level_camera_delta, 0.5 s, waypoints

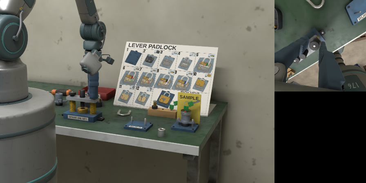R -163 416 1568, 0 100 0, 23 0 -97, 35. Base. Camera 518, 0 25 97, 100 -1 0

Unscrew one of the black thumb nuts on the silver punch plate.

R482501507500639499500 B500500500
